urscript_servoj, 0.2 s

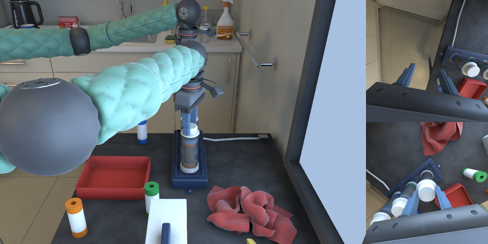R joints 96 15 -99 83 -83 83 -84, 838 105 966, 0 0 -100, -48 -88 0, 41. L joints 72 51 -56 86 76 -108 24, 869 445 1024, 0 0 -100, -9 -100 0, 59. Torso joints 634. Camera 743 -679 1416, 8 87 -48, 100 -9 0
servoj([1.6797, 0.2560, -1.7268, 1.4468, -1.4560, 1.4478, -1.4626]) # right
rq_move(161) # right
servoj([1.2598, 0.8908, -0.9785, 1.5012, 1.3348, -1.8849, 0.4175]) # left
rq_move(118) # left
set_torso([0.634])

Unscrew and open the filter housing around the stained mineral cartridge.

servoj([1.6730, 0.2590, -1.7156, 1.4492, -1.4705, 1.4544, -1.9384]) # right
rq_move(252) # right
